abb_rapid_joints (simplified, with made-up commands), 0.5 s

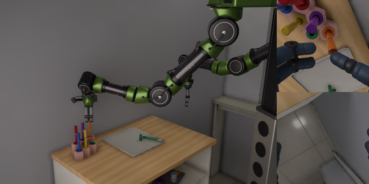R joints -30 48 44 15 -110 23, 640 131 150, 28 15 -95, 95 10 30, 126, tips 0 -75 146, 12 73 147, -12 73 147. L joints 64 35 68 38 -89 110, 413 741 160, 0 1 -100, 98 -17 0, 19, tips 0 19 130, 12 -18 131, -12 -17 131. Torso joints 711. Base. Camera -1053 940 781, 91 -28 -31, -30 -96 1
T_ROB_R: MoveAbsJ [-29.9,48.1,43.8,14.8,-110.3,23.3], v10, fine, tool0;
T_ROB_R: g_MoveTo 126.1;
T_ROB_R: Set_thumb [0.0,-74.9,145.6];
T_ROB_R: Set_index [11.5,73.4,147.1];
T_ROB_R: Set_middle [-11.5,73.4,147.1];
T_ROB_L: MoveAbsJ [63.8,35.0,67.7,38.1,-89.1,110.2], v10, fine, tool0;
T_ROB_L: g_MoveTo 19.2;
T_ROB_L: Set_thumb [0.0,18.8,129.7];
T_ROB_L: Set_index [11.5,-17.6,130.9];
T_ROB_L: Set_middle [-11.5,-17.5,130.5];
Set_torso [711.0];
Set_base [0.0,0.0,0.0];

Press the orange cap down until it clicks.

T_ROB_R: MoveAbsJ [-30.0,48.6,42.8,14.8,-109.9,23.3], v10, fine, tool0;
T_ROB_R: Set_thumb [0.0,-74.7,145.8];
T_ROB_R: Set_index [11.5,73.3,146.9];
T_ROB_R: Set_middle [-11.5,73.3,146.9];
T_ROB_L: MoveAbsJ [63.8,35.0,63.9,38.2,-86.4,107.9], v40, fine, tool0;
T_ROB_L: g_MoveTo 18.6;
T_ROB_L: Set_thumb [0.0,19.2,129.6];
T_ROB_L: Set_index [11.5,-17.3,130.7];
T_ROB_L: Set_middle [-11.5,-17.8,130.4];
Set_base [0.0,0.1,0.0];
